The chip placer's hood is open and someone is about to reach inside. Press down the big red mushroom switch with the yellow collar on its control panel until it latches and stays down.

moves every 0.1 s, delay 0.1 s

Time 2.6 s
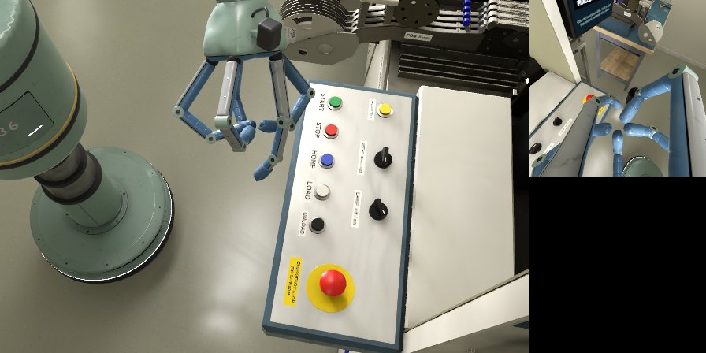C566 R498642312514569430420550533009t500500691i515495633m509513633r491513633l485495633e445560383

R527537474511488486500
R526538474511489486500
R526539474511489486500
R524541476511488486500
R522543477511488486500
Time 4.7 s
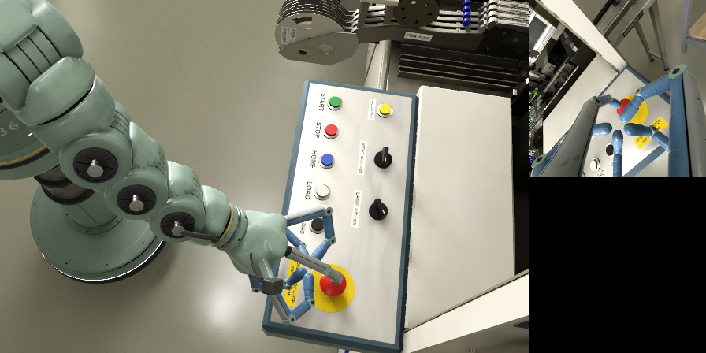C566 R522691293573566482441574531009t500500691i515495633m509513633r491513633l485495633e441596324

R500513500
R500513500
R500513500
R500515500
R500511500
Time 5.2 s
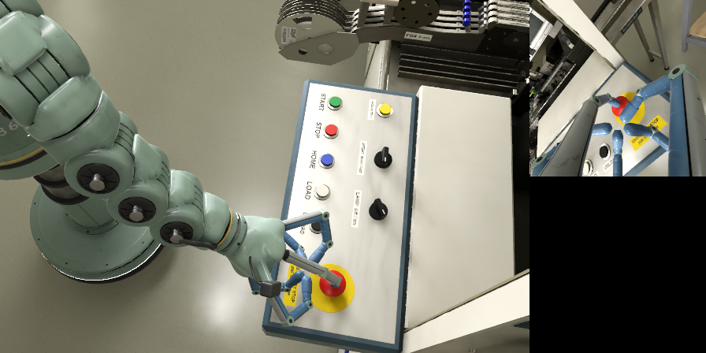C566 R523697293574565482441575531010t500499692i515495633m509513633r491513633l485495633e442601322

R499508501t500503500
Rt500505499
Rt500506499
hold
Rt500507499
R500504501t500507498
R500497501t500507498
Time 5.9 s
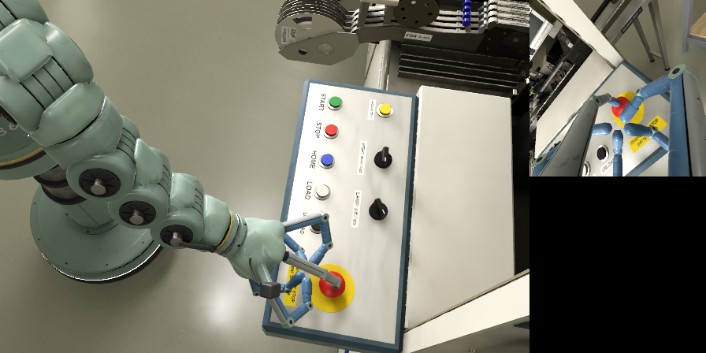C566 R523697293574565482442575531010t500498693i515495633m509513633r491513633l485495633e442602322

R498482501t500507497
R495462502t500505498
R491450502t500498500
R486447503t500496501
R477452506t500496501e472456507
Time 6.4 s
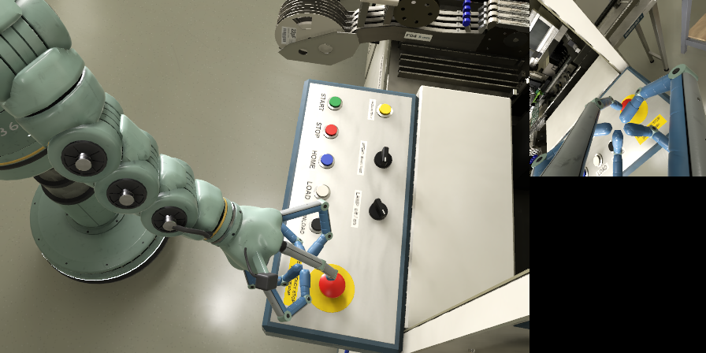C566 R520681294573565482441575531011t500503691i515495633m509513633r491513633l485495633e436585326

R468457509
R466463509
R465472509
R471481508
R479489506
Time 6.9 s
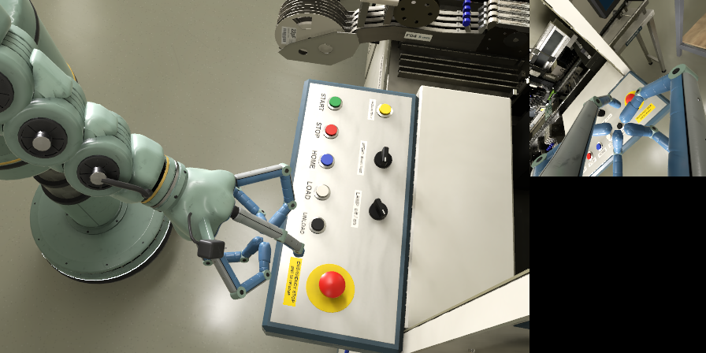C566 R504661297574565481442575531009t500500691i515495633m509513633r491513633l485495633e420567331

R489494504
hold
hold
hold
hold
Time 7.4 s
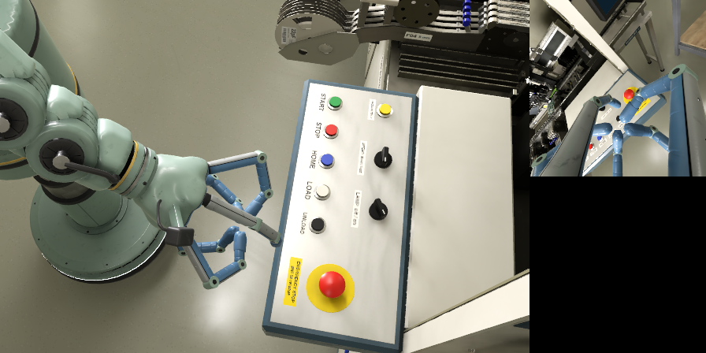C566 R499659299573566482441575531009t500500691i515495633m509513633r491513633l485495633e418565332

R500500500t500499501i501500501m500500501r500500501
Rt500485505i505498516m503504516r497504516l495498516
Rt500453509i526492544m516522544r484522544l474492544
Rt500426504i558481553m536550554r464550554l441481554
Rt500431496i570477534m543559534r457559534l430477534
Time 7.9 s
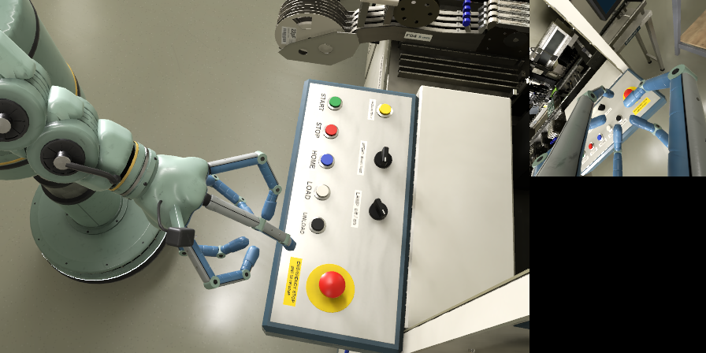C566 R499659299573566482441574531059t500464700i533489670m521528670r479528670l467489670e418565332

Rt500451490m529540510r471540510l453485510
Rt500477494i520493500m512517500r488517500l480494500
Rm503504500
Rr499501500
hold
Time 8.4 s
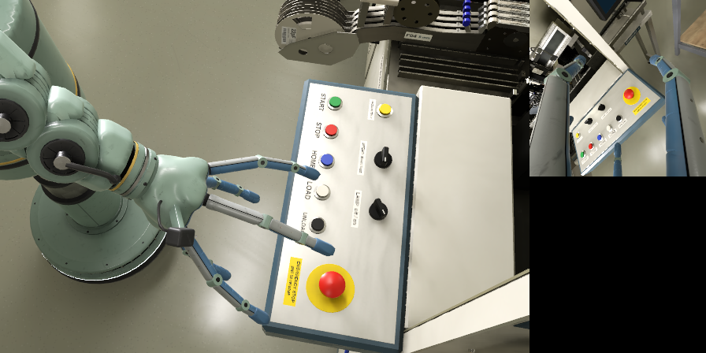C566 R499659299573566482441574531182t500400692i596469692m559581692r441581692l405469692e417565332

hold
hold
hold
hold
hold
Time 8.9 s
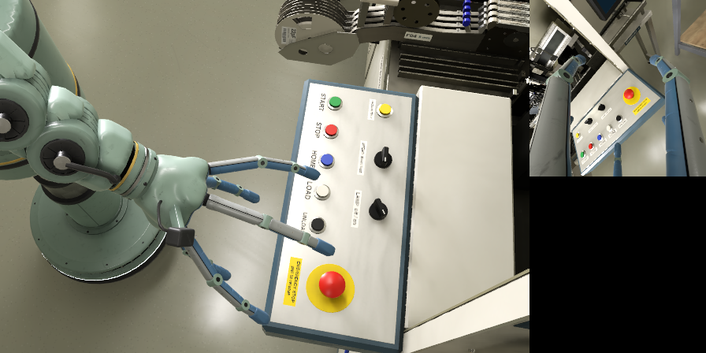C566 R499659299573566482441574531182t500400692i595469692m559581692r441581692l405469692e417565332

hold
hold
hold
hold
hold
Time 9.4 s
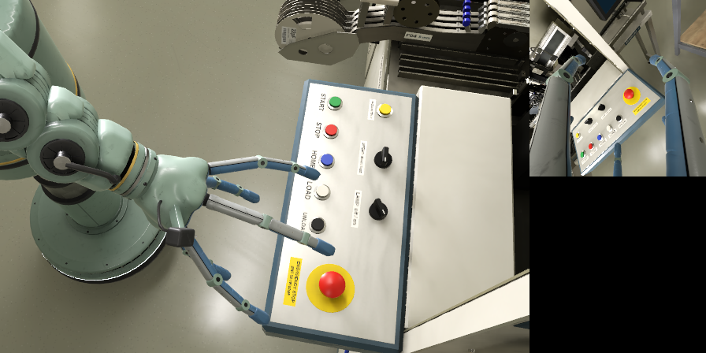C566 R499659299573566482441574531182t500400692i595469692m559581692r441581692l405469692e417565332

done
